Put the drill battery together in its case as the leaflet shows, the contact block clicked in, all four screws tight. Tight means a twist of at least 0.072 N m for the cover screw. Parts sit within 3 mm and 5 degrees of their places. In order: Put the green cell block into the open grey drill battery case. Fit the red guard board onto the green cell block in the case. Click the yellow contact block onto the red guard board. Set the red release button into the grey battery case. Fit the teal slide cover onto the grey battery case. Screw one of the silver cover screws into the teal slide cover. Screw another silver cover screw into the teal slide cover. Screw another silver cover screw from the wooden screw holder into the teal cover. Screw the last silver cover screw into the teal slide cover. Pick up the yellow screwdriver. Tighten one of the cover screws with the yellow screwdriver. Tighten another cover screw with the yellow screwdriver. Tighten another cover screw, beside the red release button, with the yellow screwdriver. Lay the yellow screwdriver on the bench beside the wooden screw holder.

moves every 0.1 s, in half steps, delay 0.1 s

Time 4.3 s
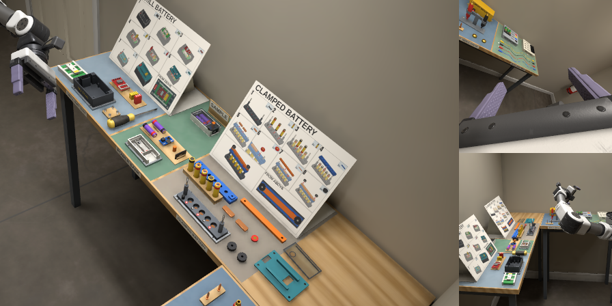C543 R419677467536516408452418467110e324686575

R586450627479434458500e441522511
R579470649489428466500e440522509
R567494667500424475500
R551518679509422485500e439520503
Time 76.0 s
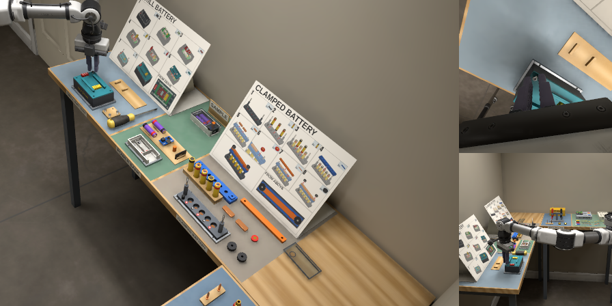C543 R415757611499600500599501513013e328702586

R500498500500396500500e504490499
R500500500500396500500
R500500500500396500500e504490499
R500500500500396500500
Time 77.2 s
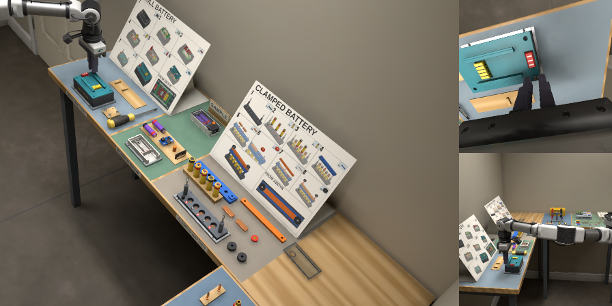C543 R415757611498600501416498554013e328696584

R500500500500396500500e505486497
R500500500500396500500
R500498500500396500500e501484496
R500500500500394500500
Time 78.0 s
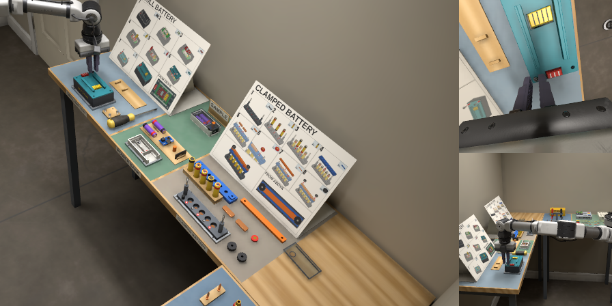C543 R415759611498600500424499436013e329692583

hold
hold
R500500500500500500487
hold
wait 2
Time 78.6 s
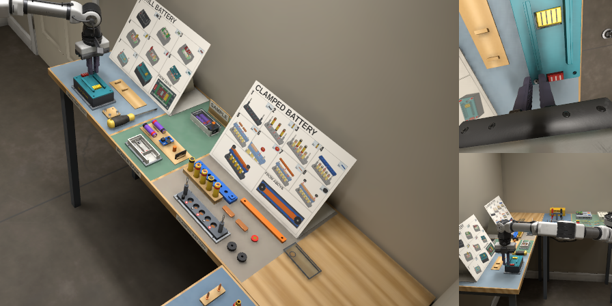C543 R415760611498600500426499433008e329692583

hold
hold
R500500500500508500500
R500500500500546500500e498502500
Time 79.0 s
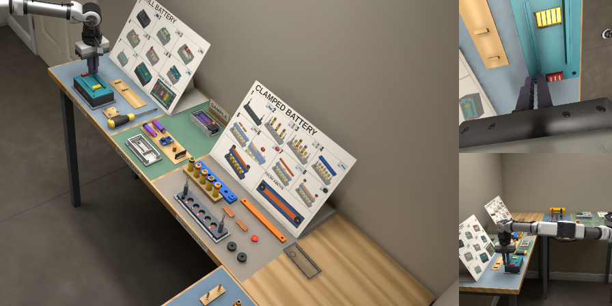C543 R415760611498600500422499438008e329692583

R500500500500588498500
R500500500500606498500e495514505
R500500500500610500500
R500500500500610500500e499510502
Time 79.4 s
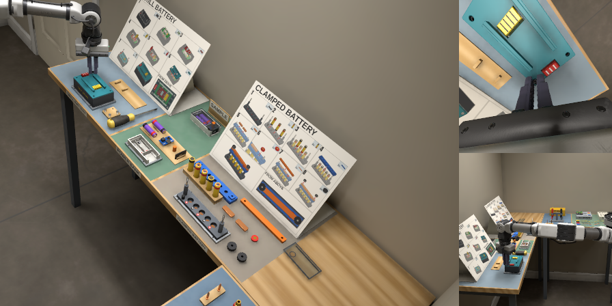C543 R415760611498600500400498501008e329695584

R502500500500612500500
R502500500500612500500e499512502
R502500500500610500500
R502500500500610498500e499510502
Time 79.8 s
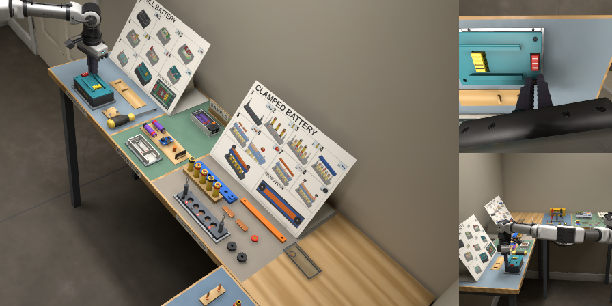C543 R414760611498600500441499581008e328698585

R502500500500612498500
R502500500500612500500e498508500
R502500500500612500500
R502500500500612498500e499510502
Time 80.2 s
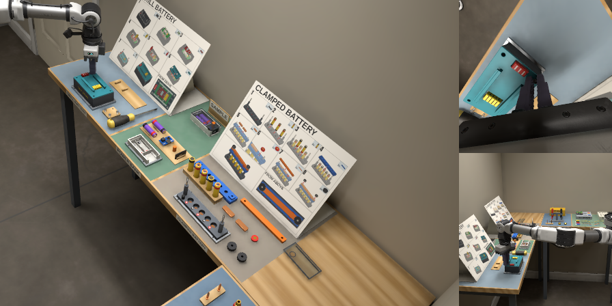C543 R414760611498600500510500599008e328700585

R502500500500610498500
R502500500500610500500e502510501
R501500498500612500500
R501500498500612500500e498506500
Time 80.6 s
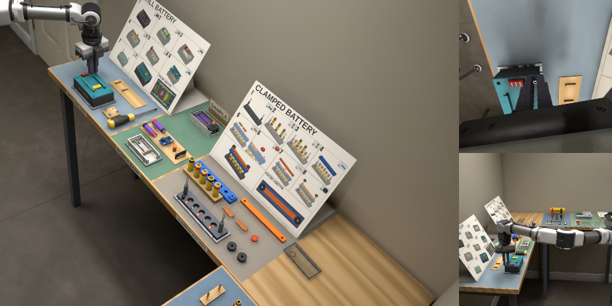C543 R414760612498600501580501559008e328702586

R501500498500612498500
R501500498498612499500e498504500
R501500498498610500500
R501500498500610500500e500504500
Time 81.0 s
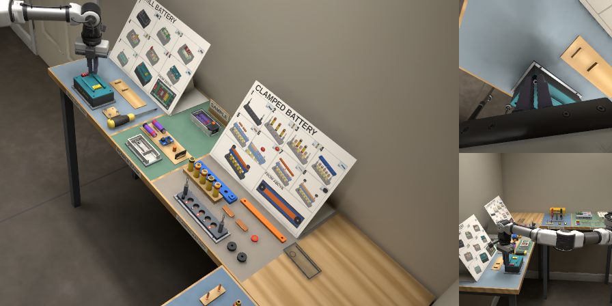C543 R415760612498600500598502481008e328704586

R501500498500612500500
R501500498500612500500e498508500
R500500498500604500500
R500500498498564500500
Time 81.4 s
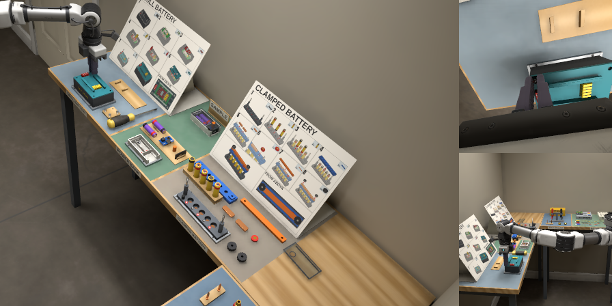C543 R415760611498600501554502416008e328705586

R500500500498524500500
hold
hold
R500500500500498500510
R500500500500498500505
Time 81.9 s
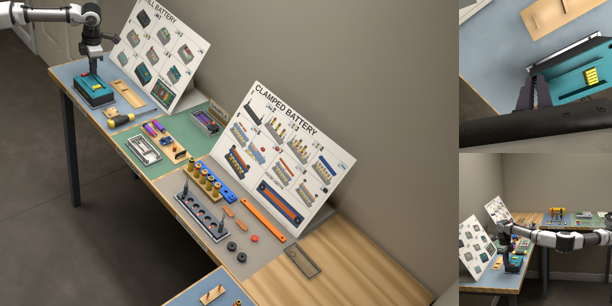C543 R415760611498600500544501410008e328706586

hold
hold
hold
hold
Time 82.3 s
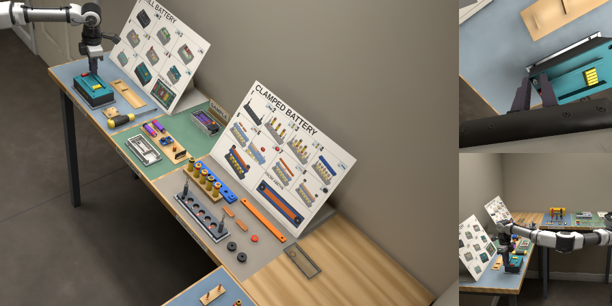C543 R415760611498600500545501411013e328706586

R500498500500498500500
R500490500500484500500e500488498
R500482500500464500500e501480498
R500486500500436500500e500486498
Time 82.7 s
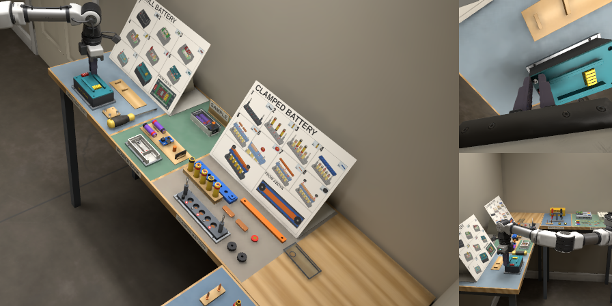C543 R415759612498600500552501415013e328704586

R500494498500410500500e500494500
R500500500500398500500
R500500500500396500500e498492499
R500500500500396500500
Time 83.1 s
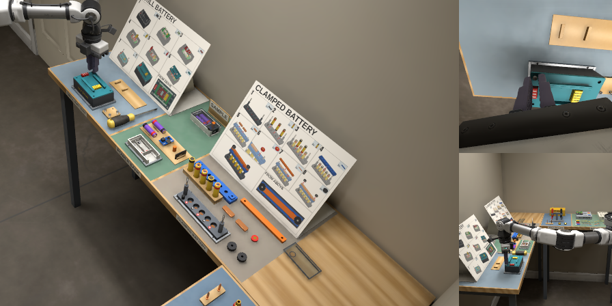C543 R415757611498600500594501465013e328702586

R500500500500396500500
R500500500500396500500e502492500
R500500500500396500500
R500500500500396500500e504488499
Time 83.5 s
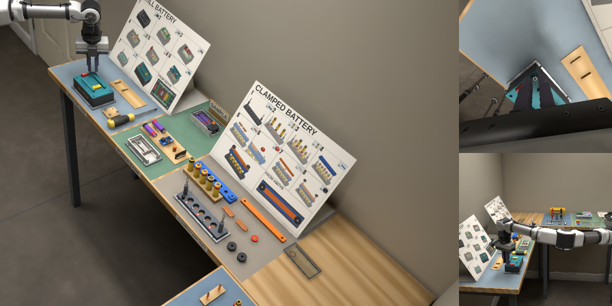C543 R415757611499600500591501541013e328701585

R500502500500394500500
R500500500500394502500e503488497
R500500500500396500500
R502498500500396500500e501488498
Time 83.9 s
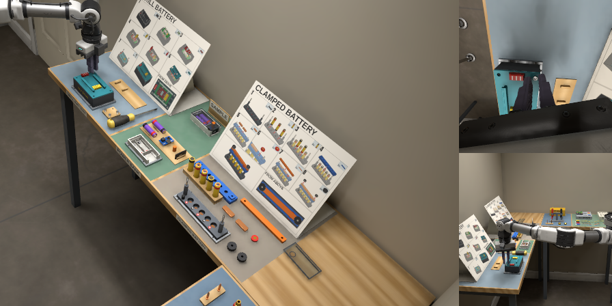C543 R415757611498600500535500594013e328699585

R500500500500396500500
R500500500500396500500e501488498
R500500500500396500500
R500498500500396500500e503486497
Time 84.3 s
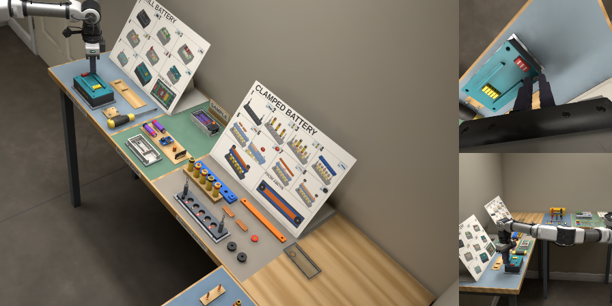C543 R415757611499600501451499587013e328697585

R500500500500396500500
R500500500500396500500e503486497
R500500500500396500500
R500500500500394500500e501486496
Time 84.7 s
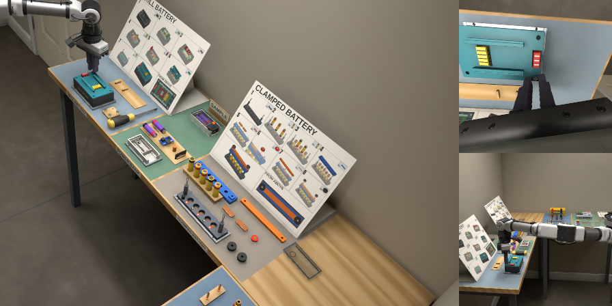C543 R415757611498600501407498536013e329694584

R500500500500394500500
R500500500500396500500e503484495
R500502500500402500500
R500510500500422500500
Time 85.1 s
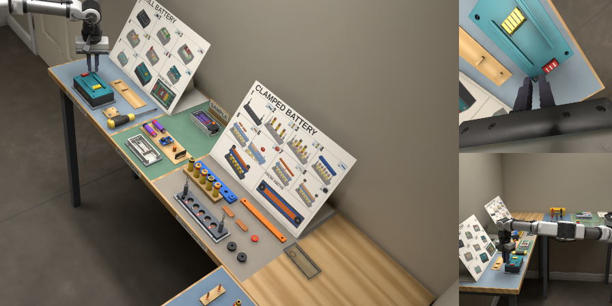C543 R415757612498600501408499460013e329691583

R500518500500448500500
R500514500500476500500e502500500
Re500496498
hold
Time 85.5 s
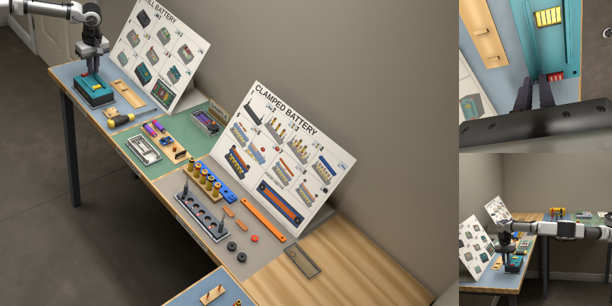C543 R415760611498600500426499433013e330691583

R500500500500500500487
hold
hold
hold
hold
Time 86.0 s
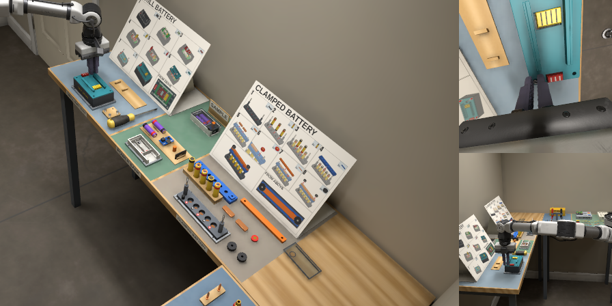C543 R415760611498600500426499433008e330691583

hold
R500500500500508500500
R500500500500546498500
R500500500500586498500e495514505
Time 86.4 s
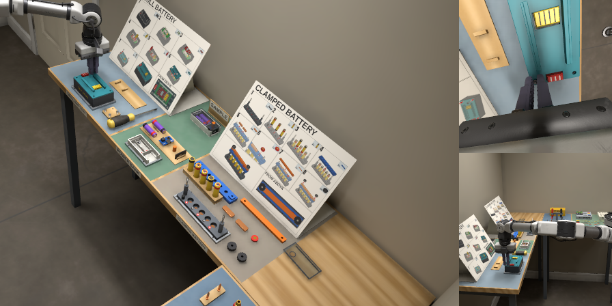C543 R415760611499600500412499452008e329692583

R500500500500606500500
R500500500500610500500e497512503
R500500500500612500500
R500500502500612500500e500508502
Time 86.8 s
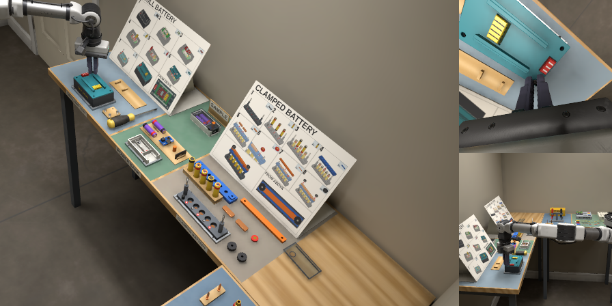C543 R414760611498600500405498532008e329695584

R502500501500612500500
R502500501500610500500
R502500500500610498500e497512503
R502500500500612498500
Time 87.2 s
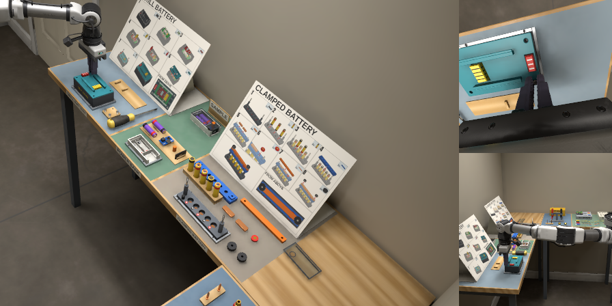C543 R414760611498600500450499587008e328698585

R502500500500612500500e502508501
R502500500500612500500
R502500500500612498500e500506502
R502500500500612500500
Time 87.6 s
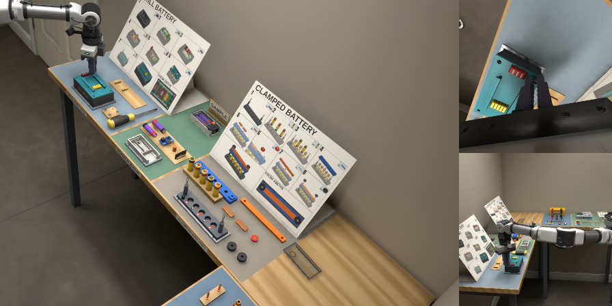C543 R414760612498600500540500592008e328700585

R502500500500610500500
R501500498500610500500e500510502
R501500498500612500500
R501500498500612500500e502506501
